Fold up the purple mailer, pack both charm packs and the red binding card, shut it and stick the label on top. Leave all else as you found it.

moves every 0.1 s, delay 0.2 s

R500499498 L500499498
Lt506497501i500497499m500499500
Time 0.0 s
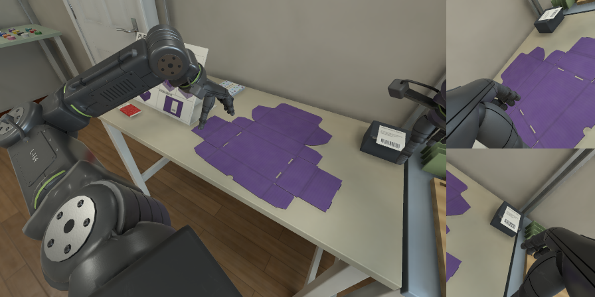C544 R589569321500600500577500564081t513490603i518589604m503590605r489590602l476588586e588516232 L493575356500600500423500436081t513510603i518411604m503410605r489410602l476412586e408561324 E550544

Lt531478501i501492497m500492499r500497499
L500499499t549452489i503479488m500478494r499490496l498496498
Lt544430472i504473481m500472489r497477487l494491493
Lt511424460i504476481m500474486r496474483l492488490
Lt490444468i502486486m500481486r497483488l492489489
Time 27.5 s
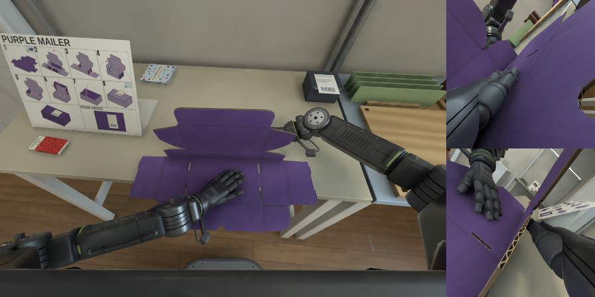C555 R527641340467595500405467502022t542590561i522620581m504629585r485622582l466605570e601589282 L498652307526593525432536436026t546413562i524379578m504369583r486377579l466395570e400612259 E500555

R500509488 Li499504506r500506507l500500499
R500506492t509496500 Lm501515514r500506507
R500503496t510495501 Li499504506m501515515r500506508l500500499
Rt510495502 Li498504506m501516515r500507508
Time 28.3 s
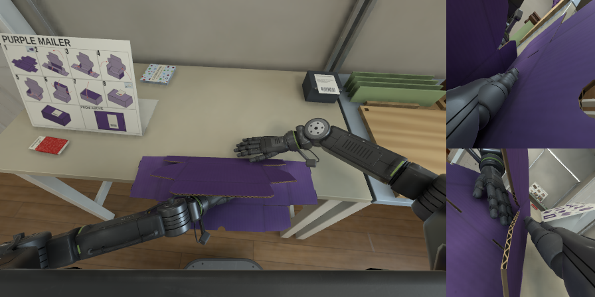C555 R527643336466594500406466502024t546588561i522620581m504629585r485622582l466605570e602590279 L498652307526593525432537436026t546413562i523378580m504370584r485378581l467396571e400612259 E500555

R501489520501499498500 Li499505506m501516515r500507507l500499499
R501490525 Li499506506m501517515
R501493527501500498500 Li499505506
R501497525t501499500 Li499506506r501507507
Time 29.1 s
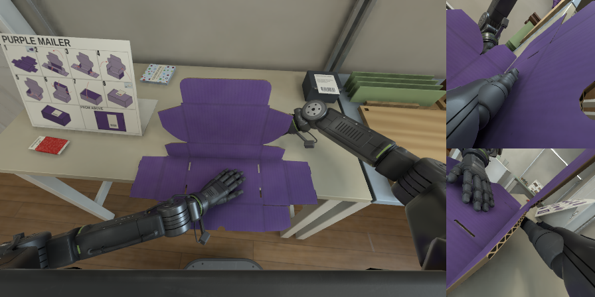C555 R527639350468595500405468501027t551584563i522620581m504629585r485622582l466605570e595589288 L498651307527593525432537437025t546413562i522379581m503371585r485379582l466395569e399612259 E500555

R507505509t496503499e495498506 L501488496496493504500r501506507
R531509511500500501500t499501499e498498503 L500480484496493504500r500506506
R559514512501500503500t499501500e500499500 L500477472i499502501m500514511r500502502
R581509508e507496496 L499483474i501496496m500509506r499497496
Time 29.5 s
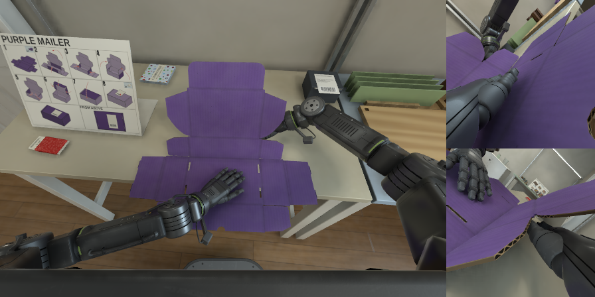C555 R530641354469595500405469501025t547587562i522620581m504629585r485622582l466605570e592589290 L499648305523594525435534432019t546413562i522384586m504379594r486384588l466395569e400612258 E500555

R589499499500501502500e514491493 L500491484i501495495m500497497r499494494
R584482489500504498500e532483482 Lm499486489
R573470481499508494500e544476469 L500499499499500500500m499485487r500497496
R553461477499512489500 Lm499490491
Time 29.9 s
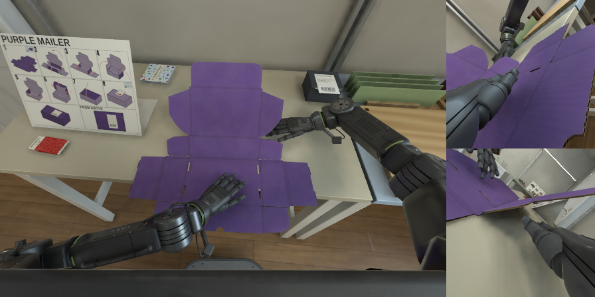C555 R559642355466594501406466502025t547587563i522620581m504629585r485622582l466605570e597586287 L498644299521595524436532431019t546413562i522380582m504382595r485379583l466395569e400613256 E500555

R535459478498514488500 Lm500496495
R517470485499511491500 Lm500498498r500501500
L499500499r500501500
Lr500497497
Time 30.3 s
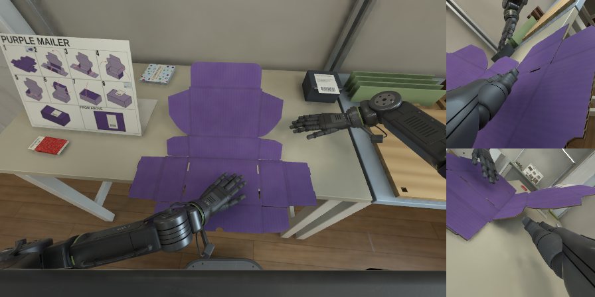C555 R574629349478598504404478517025t547587563i522620581m504629585r485622582l466605570e612577275 L498643299522595524436532430024t546413562i522380582m504372586r485381585l466395569e400613256 E500555

hold
hold
R493513500500496504500 L497506508500502500500r500500499
R485528503501492508500 L495511516500504500500r500500499
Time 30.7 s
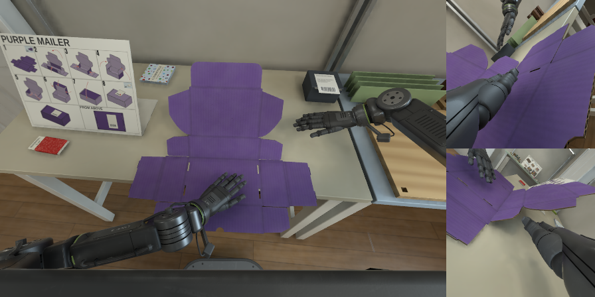C555 R574629348479598504404479518025t547587563i522620581m504629585r485622582l466605570e613576273 L498643299522595523436532430025t546413562i522380582m504371586r485379583l466395569e400613256 E500555

R472543507501489510500 L495516519
R462547509501489510500 L497517515r500501500
R450542505501493507500 L498520507r500497496
R441533500e474521514 L499520502
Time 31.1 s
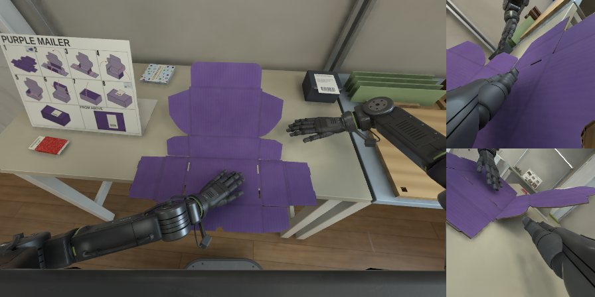C555 R567641350469595502405469508025t547587563i522620581m504629585r485622582l466605570e604585280 L497648304522595522433531433025t546413562i522380582m504371586r486382586l466395569e399611259 E500555

R434519497 L499516499r499498497
R431507500 L499512499r498500500
R434490508500500498500 Lm500504505r499503503
R441478514500500497500 Lt502500500r499504504
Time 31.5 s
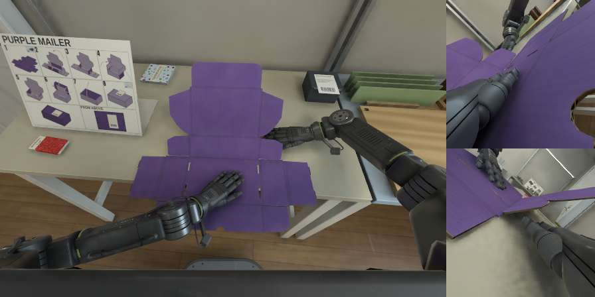C555 R545649351466594501406466505025t547587563i522620581m504629585r485622582l466605570e597591285 L498652306524594525434535434028t546413562i522377578m503367581r486376579l466395569e400613258 E500555

R457472505501500497500 Lm500505506r498504504
R474476490e509489500 Lt501500501i500504505m500506507r498505504
R488482477 Lt500500501i500505506m500507508r498505505
R494487473 Lr497506505
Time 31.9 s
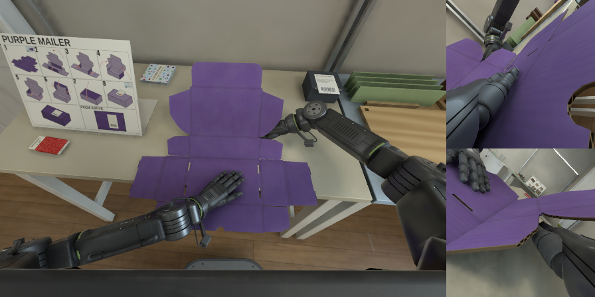C555 R529642353469595502405469504025t546587563i522620581m504629585r485622582l466605570e594590289 L498652306525593525434536434028t547412562i523377577m504368581r486376579l466395569e400613257 E500555

R497493473t501500499 Lt501501501i500506507
R498498473 Lt501501501r498505503
R498503474499499502500 Lt500501501i500506507m501507508r498503502
R498506475t504499499 Li500507508m501508509r498504503
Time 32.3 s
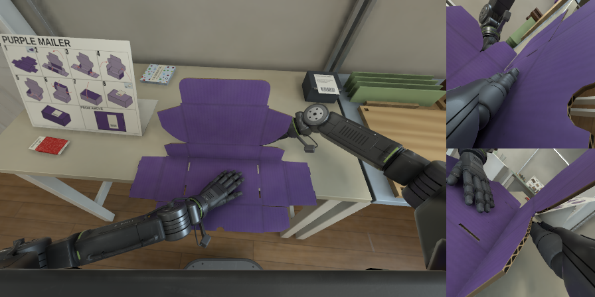C555 R527639344469595502405469505024t544588563i522620581m504629585r485622582l466605570e600588284 L498652306525593525434536434028t547413562i522377578m503368581r485376578l466395569e400613257 E500555

R498509478500500503500 Lr498504504
R498510482 Li500508509r498505505
R498510485500499502500 Lt501500501m501509510
R499509488t506498500 Li501509510r498505506
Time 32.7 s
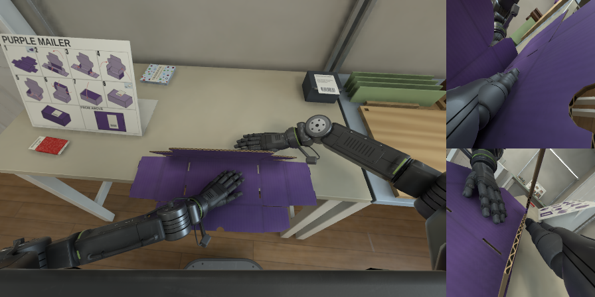C555 R526642336467594502406466505023t542589562i522620581m504629585r485622582l466605570e603589279 L498652306525593525434536434028t547413563i522377578m504368582r485377578l466395569e400613257 E500555

R499507490500498501500t508497500 Lt499500500m501510511
R499506492501498500500t509496501 Lt499500500i500510510r499505507
Rt512495501 Li500510510m500511511
R498503496501498499500 Li500510511m500511512
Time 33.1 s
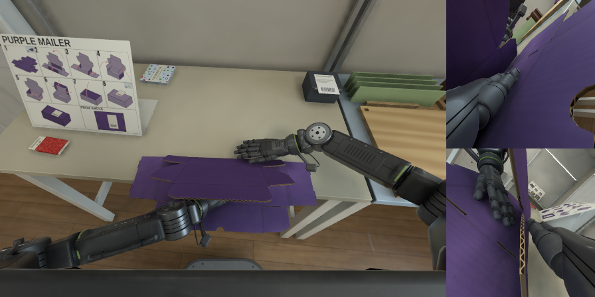C555 R526644333465594501406465504022t539590561i522620581m504629585r485622582l466605570e604590277 L498652306525593525434536434027t546413563i523378579m504369583r485377579l466395569e400613257 E500555

Rt515494502 Li500510510m500511512r499505506
R499502498t517493502 Li500511511r499506506
R499497503502500498500t518492502 Li500510510m501512512r499506507
R500492509502501498500t518492502e500493508 Li500511510m501513512
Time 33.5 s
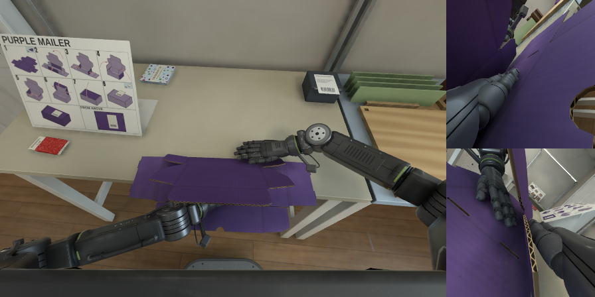C555 R526644333464593500407464504021t539590561i522620581m504629585r485622582l466605570e604591277 L498652306526593526434536434026t546413563i523379580m504369584r485378580l466395569e399613256 E500555

R501488516502501497500t517491503 Lr499506507
R502487521501500497500t515492502 Li500511510m500513512r499506507
R502489526501500497500t510494501
R502492528501500497500 Li500511511m500513512
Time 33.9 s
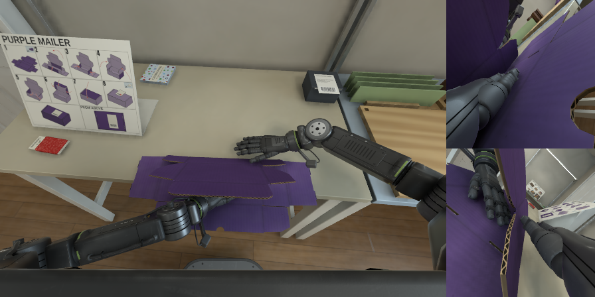C555 R526641338467594501406467505028t553584563i522620581m504629585r485622582l466605570e603588280 L498651306525593526434536434026t546413563i522379581m504370584r485378581l466395569e400613257 E500555

R501496526t502499500 Lm501513513
R501500523
R501503519t498501500 Lr499505506
R502504515t497502500 L498508498
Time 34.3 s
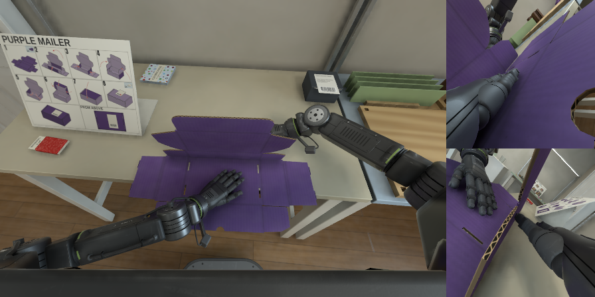C555 R527639347469595501405469505030t557582563i522620581m504629585r485622582l466605570e598588286 L498651306526593526434537434026t546413563i522379581m504370585r485378582l466395569e400613257 E500555

R503504511t496502500 L499498498r500506506
R508504509t495503500 L499488496i500511510r500509509
R531510510501500502500t494503500 L498480484r500505505
R558514510500500503500t494503499 L497478472i500506505m500510508r499502501e494495498
